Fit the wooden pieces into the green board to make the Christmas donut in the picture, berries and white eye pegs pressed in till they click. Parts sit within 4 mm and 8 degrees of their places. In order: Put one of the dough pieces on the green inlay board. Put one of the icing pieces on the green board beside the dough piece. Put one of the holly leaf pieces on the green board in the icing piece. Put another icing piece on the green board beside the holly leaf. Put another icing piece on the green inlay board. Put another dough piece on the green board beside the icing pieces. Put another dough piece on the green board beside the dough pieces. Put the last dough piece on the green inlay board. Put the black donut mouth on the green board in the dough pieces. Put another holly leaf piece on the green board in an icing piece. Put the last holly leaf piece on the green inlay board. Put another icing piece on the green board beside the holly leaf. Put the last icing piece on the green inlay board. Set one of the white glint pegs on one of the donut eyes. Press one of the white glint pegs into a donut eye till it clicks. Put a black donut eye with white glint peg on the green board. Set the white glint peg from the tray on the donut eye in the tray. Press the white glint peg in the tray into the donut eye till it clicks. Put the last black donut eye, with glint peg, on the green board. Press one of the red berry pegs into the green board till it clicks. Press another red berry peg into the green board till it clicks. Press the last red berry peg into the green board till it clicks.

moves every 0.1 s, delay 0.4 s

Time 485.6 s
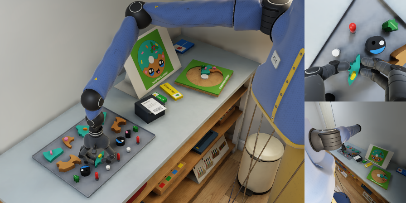C539 R440815531497600501400497507022t500477659i515522660m485522660e488675613

Rt500504496i500496497m500497497
Rt500508495i500493496m500495496
Rt500509495
R501495499i500492496m500493497
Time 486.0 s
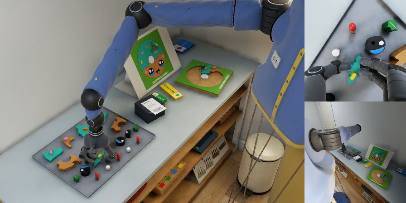C539 R440815531497600500400497507020t500477659i515520661m485519661e488675613

R501492499t500510495
R501488499
R502486500
R501482500
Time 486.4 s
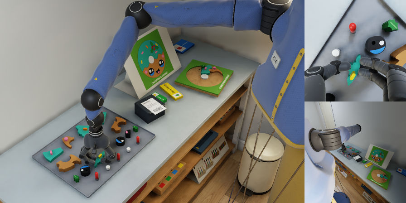C539 R440815531497600500400497507020t500477659i515520660m485519660e488675613

R501480500
R501481499
R501485499500500500500e499492500
R501492499
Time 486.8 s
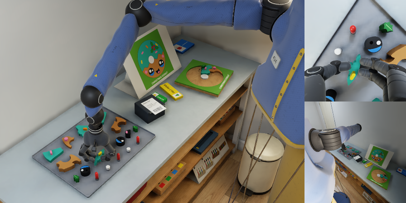C539 R440809531496600500400496507020t500477659i515520660m485519660e488672615

R501496499
hold
hold
R502491501
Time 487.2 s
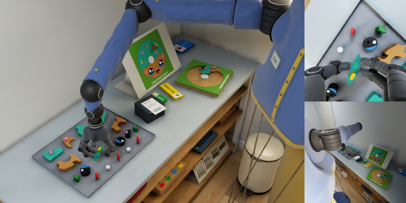C539 R440804531496600500400496507020t500477659i515520660m485519660e488668616

R504483504
R509477512
R516476521
R524477533500502500500e512486538
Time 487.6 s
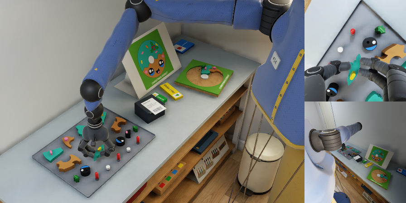C539 R440803531496600500400496507020t500477659i515520660m485519660e488668616

R529481542500505500500
R534487549500506499500
R537492553500506499500e525497555
R538495554500504499500e528497554
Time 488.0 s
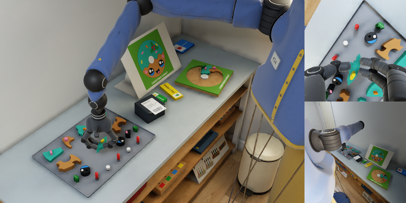C539 R446794540496600500400496508020t500477659i515520660m485519660e492662628

R539497555501502499500e531499553
R539498555501501499500e534500553
R538499555e538501553
R538498555500501499500e542500552
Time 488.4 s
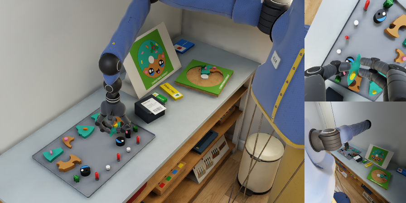C539 R461790561496600500401496515020t500477659i515520660m485519660e502659651

R538499554
R538499554500502499500
R538499555501502499500
R538499554501503500500
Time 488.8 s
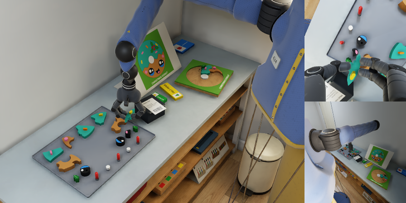C539 R477790585496600500401496517020t500477659i515520660m485519660e519659674

R538499553501504500500
R539499555500506499500e564502541
R537498554500507499500e566501537
R537498554501508500500
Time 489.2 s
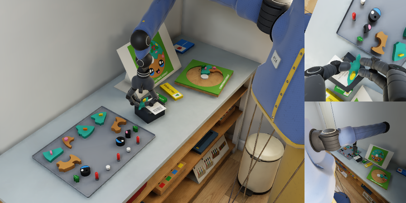C539 R492790608496600500402496519020t500477659i515520660m485519660e541660694

R539499555501509500500
R538499554500511500500
R538499554500513499500
R538499554501514499500e576507517
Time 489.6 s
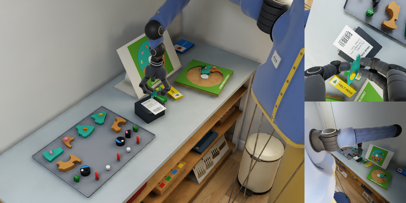C539 R508790631496600501404496529020t500477659i515520660m485519660e570662710

R538499554501514500500e576508511
R538498554501515500500e575507507
R538498554501516500500e573505503
R537499554501516500500e568504499
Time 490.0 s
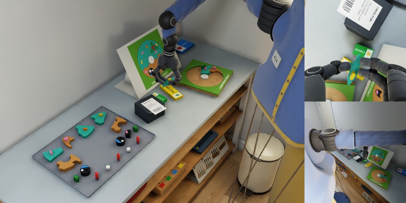C539 R524790654497600501411497545020t500477659i515520660m485519660e602664719

R538499555501516499500e564504496
R538499555501515499500
R537500555501515500500
R537502554501515500500e550501490
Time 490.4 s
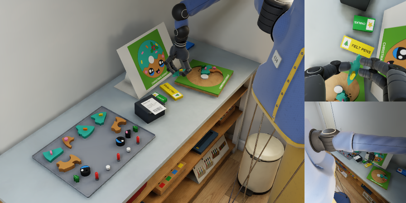C539 R540790677497600502423496564020t500477659i515520660m485519660e633667721

R537505553501515500500e546504489
R534510548500513500500e536504490
R530515543501510500500e526503492
R522519533501505500500
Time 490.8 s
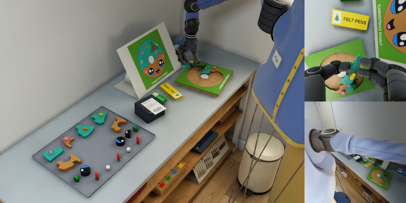C539 R556791701498600502439497580020t500477659i515520660m485519660e657667717

R516521523
R508518512
R503514504
R500507500
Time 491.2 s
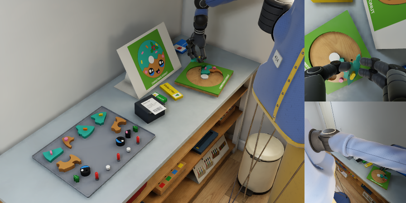C539 R569797719498600502452497587020t500477659i515520660m485519660e669668713

hold
hold
hold
hold
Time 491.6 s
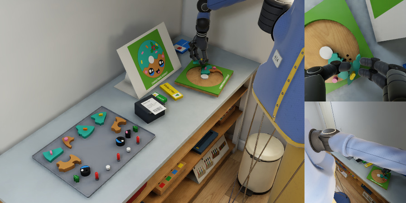C539 R571804723499600503452497587020t500477659i515520660m485519660e669669713

hold
R498499499
R497499499
hold
hold
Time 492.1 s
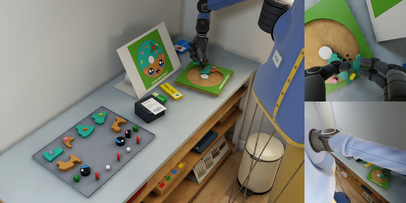C539 R571804723498600503452497587020t500477659i515520660m485519660e669669713

hold
hold
hold
R499502498500501500500
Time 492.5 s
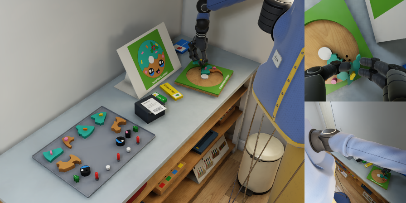C539 R571804723498600503452497587020t500477659i515520660m485519660e669669713

R499505498e495507501
R499506499
R500505499
hold
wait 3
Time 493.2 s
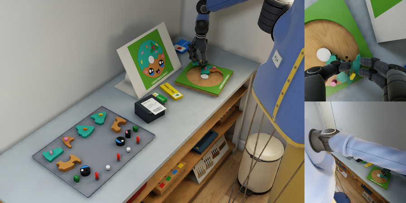C539 R570806723498600503452497588020t500477659i515520660m485519660e668671713

R500503499
R500506499
R499508499
R499507499
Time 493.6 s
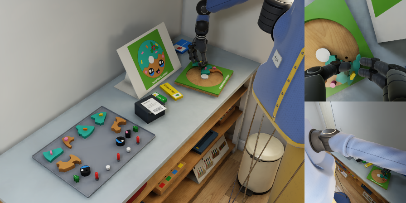C539 R570807722498600503452497588020t500477659i515520660m485519660e668671713

R500508499
R500507499500501500500
R500503499
hold
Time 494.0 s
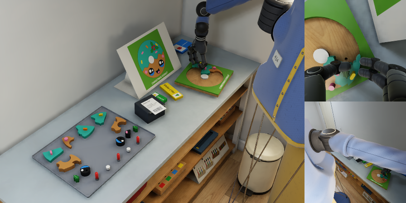C539 R570810722498600503452497588020t500477659i515520660m485519660e667671714

hold
R500500499t500505498i500496499m500496499
Rt500499500i500499500m500499500
Rt500498500i500502500m500502500
Rt500497500i500503500m500503500
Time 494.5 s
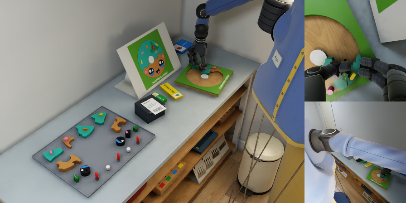C539 R570812723498600503453497588020t500477659i515520660m485519660e666672714

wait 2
R500496498
R500491498t500499500e502503499
R499484498m500501500
R498477497t500501500
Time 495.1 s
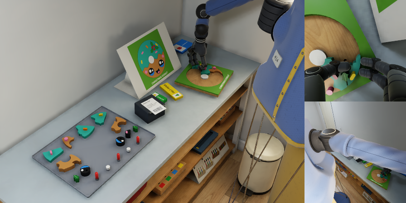C539 R570812723498600503453497588024t500475658i515523660m485522660e666672714

R493472491t500501500
R487469481e492494503
R479472472500494500500t500505500i500495500m500495500e485496505
R474477466500484500500e476496507
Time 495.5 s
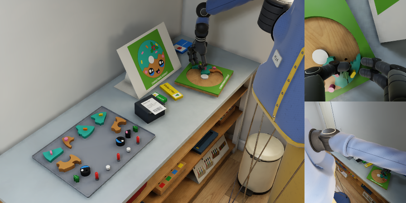C539 R570808722498600503453497588026t500474658i515523660m485522660e668671713

R469483460500476499500i500495500m500495500e467494510
R466488455500471499500t500499500i500499499m500499499e458498510
R463493451500470499500t500502499i500497499m500497499e454498511
R461495448500471500500t500499500i500499500m500499500e448497510
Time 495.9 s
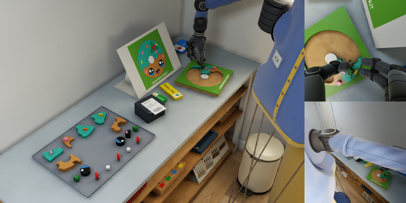C539 R564797714498600503448496585021t500477658i515521660m485521660e664668715

R460497447499473500500t500503499i500497499m500497499e442499508
R460498449499474500500t500501501i500500501m500501501e440497506
R458499450499474500500t500502499i500498499m500499499e435497503
R456498451500474500500t500500501i500501501m500501501e431496500
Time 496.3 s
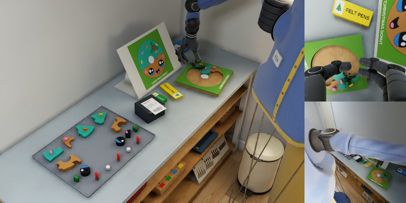C539 R549792695497600502418496557015t500480658i515518660m485517660e645666719

R455498453500475500500i500501500e430496496
R455499455499475500500t500500501e432497492
R452498457499474500500
R451498458500475500500
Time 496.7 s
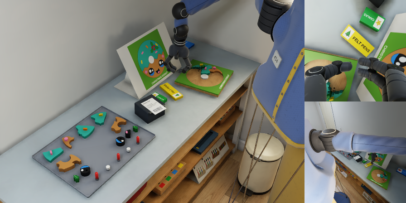C539 R531792674497600501402497521013t500481658i515516660m485516659e617665721

R450498459500475500500
R449498461499475501500
R447498464499475501500e439494476
R446497465500476501500
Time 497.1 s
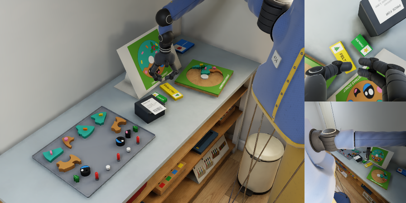C539 R511792656498600500401498484013t500481659i515517660m485517660e587663716

R445497466500477501500
R445498468500477501500
R445499469500476501500e446496465
R445500469500475501500e448494461
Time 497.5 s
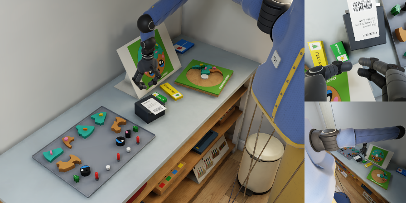C539 R488792640498600498414498450013t500481659i515517660m485517660e559660705

R444501469500473501500e449497459
R446505470500471501500e452500456
R451509473500474501500
R458513477500481501500
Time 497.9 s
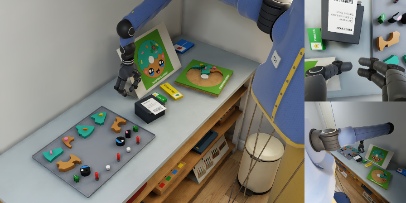C539 R464792627499600498436497423013t500481659i515517660m485517660e536658690

R468518482500489501500
R477522487
R487522492
R495518496
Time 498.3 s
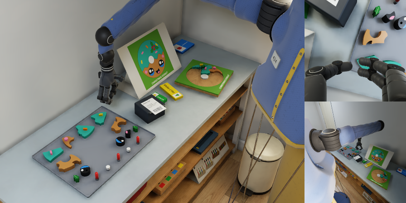C539 R442796615500600497469497405013t500481659i515517660m485517660e518659673

R500510499e494507493
R501503500
hold
hold
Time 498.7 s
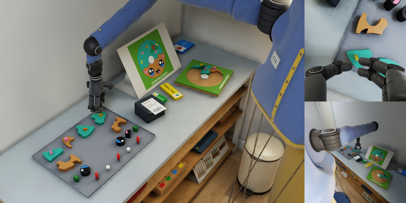C539 R432805610501600497476497403013t500481659i515517660m485517660e511664664

hold
hold
hold
R503498500
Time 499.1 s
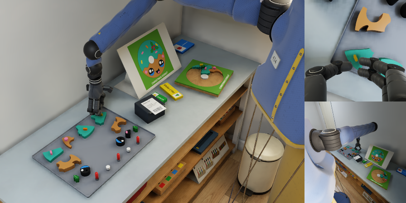C539 R432807610500600497476497403013t500481659i515517660m485517660e511664664

hold
hold
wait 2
R502498499
hold
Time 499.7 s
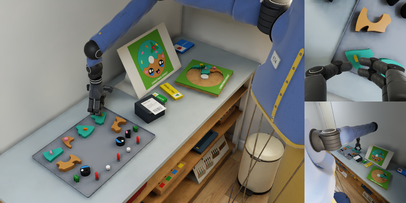C539 R433807611500600497476497403013t500481659i515517660m485517660e511664664

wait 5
R502503499
R502508498
R502510498
R501509498
R501508499
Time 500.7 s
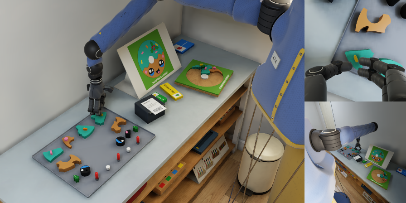C539 R433807611500600497476497403013t500481659i515517660m485517660e511665664

R501507499
hold
hold
R502498499t500505500i500496500m500496500
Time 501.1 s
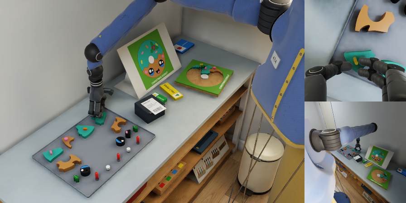C539 R433812610500600497476497403013t500481659i515517660m485517660e510667663

Ri500495500m500495500
Rt500505500i500495500m500495500
Rt500504500i500495500m500495500
Rt500504500i500495500m500495500
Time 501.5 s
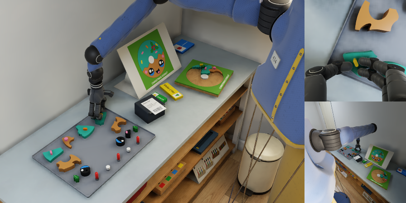C539 R433814610500600497476497403013t500481659i515517660m485517660e510668663

Ri500499500m500495500
Rt500500499i500499499m500499499
Rt500503497i500497497m500499498
Rt500505495i500494496m500498497
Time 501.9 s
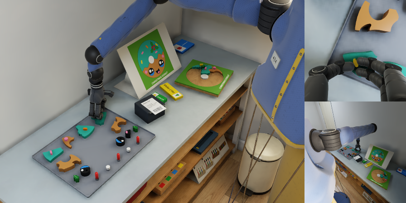C539 R433814610500600497476497403002t500487659i515512660m485511660e510668663

Rt500505496
R501497499t500506497m500497499
R501494499i500493498
R501491500i500493497
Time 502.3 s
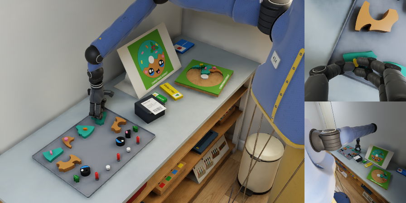C539 R433814610500600497476497403000t500488659i515512660m485508659e510668663

R501488500i500492497m500499500
R501486499
R501485499
R501487500
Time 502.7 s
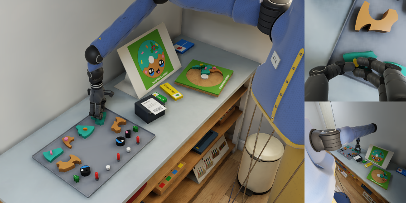C539 R433813610500600497476497403000t500488659i515513660m485505658e510667663

R501491500
hold
hold
hold
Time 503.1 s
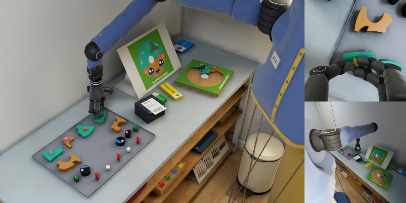C539 R433808610500600497476497403000t500488659i515512661m485505658e511665665

R503490500e498496499
R505482501e501492503
R510473504e507487510
R518470509501499500500
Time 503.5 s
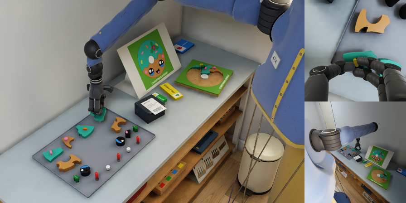C539 R433807610500600497476497403000t500488659i515512661m485505658e511665665

R529470515500493500500
R539474520500486500500
R547480525500477500500
R552485527500471499500e538491537
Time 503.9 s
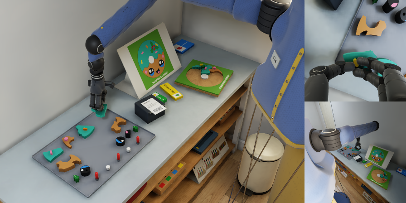C539 R437798612499600498476497403000t500488659i515512661m485505658e515659670

R556492530500469499500e541495536
R559495532500470499500e547500538
R560497532500472499500e549503536
R559498532500474499500
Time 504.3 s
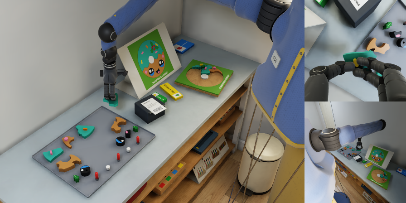C539 R455789622499600497506497400000t500488659i515512661m485505658e531654686

R561499532500474499500
R560499532500474499500
R559498531500474500500t500507496i500491496m500499500
R560499531501474499500
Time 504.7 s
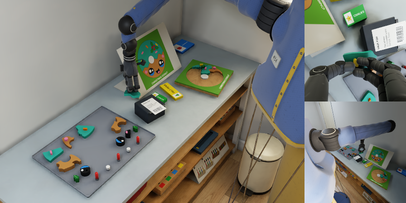C539 R479788635500600497546497411000t500488659i515512661m485504658e552655702

R560499532501474499500e569518521
R558499531500474499500e572522518
R559499531500474499500
R559499531500474500500
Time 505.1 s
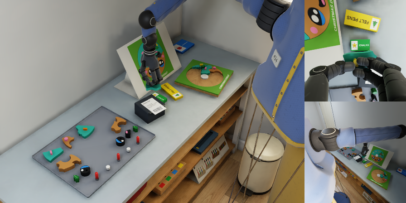C539 R505788649501600498576497435000t500488659i515512661m485504658e580661714

R560500531501473500500e576516504
R559502531501472499500e574514500
R555506529501469499500e570510497
R552511528500469499500e565506494
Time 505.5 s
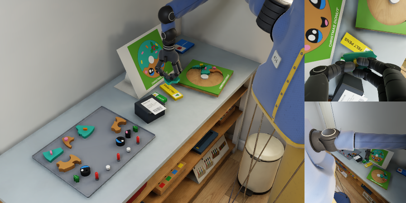C539 R529789663502600498595498468000t500488659i515512661m485504658e613670720

R546516524500476500500e555505491
R539520520501485500500
R529525515501493500500e522487497
R519527510e505485500
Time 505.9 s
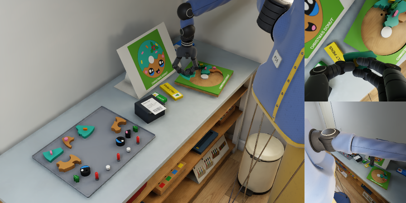C539 R553792675503600500599497511000t500488659i515512661m485504658e643674719

R509523505e500494501
R503516501e498502500
R501507499e497502500
R501501499e500501500
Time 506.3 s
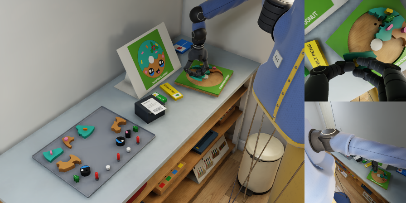C539 R566802682503600500597497525000t500488659i515512661m485504658e654671717

Re501503499
hold
hold
hold
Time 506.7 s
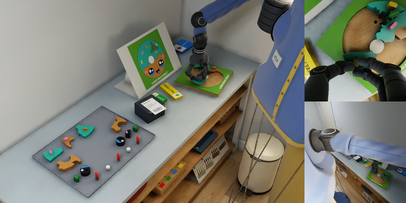C539 R567807683503600500597497524000t500488659i515512661m485504658e654671717

hold
R499499498
R498499498
hold
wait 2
